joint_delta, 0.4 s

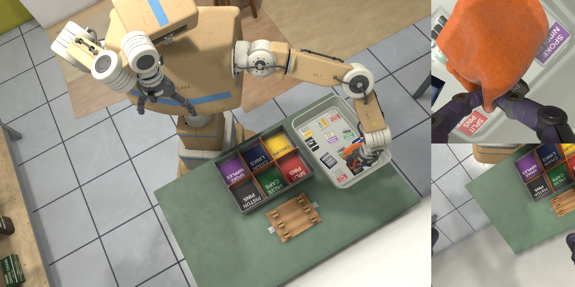R joints 154 -18 -124 51 69 108 -146, 254 45 618, 10 0 -100, 0 100 0, 126, tips 0 -74 146, 0 74 147. L joints 33 83 -80 65 -44 12 -25, 180 673 47, 0 0 -100, 20 98 0, 2, tips 0 -2 145, 0 -21 146. Torso joints 644. Base. Camera 658 330 1440, -36 -16 -92, -10 99 -13

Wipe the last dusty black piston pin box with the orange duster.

R498499501497497501498500 L498492499490504500499498t500481488i500531486 B500500500
